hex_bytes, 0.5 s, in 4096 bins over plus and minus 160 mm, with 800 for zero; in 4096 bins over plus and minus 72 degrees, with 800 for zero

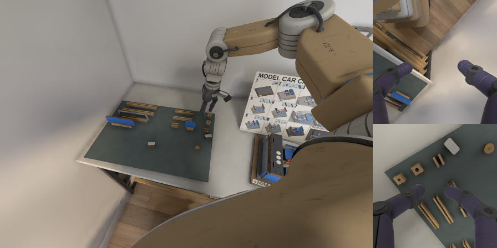R 101 505 474, 0 100 0, -67 0 -74, 24, tips 0 -20 146, 0 20 146. L -339 146 -91, -1 100 0, -87 -1 -49, 60, tips 0 39 146, 0 -38 146. Base. Head -31 52. Camera 649, 0 78 62, 100 0 0

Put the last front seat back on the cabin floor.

539A4B96C8067FF4E9CE280080080080080080080281280480080080085B8008008008008008007FE7FE7FF800800
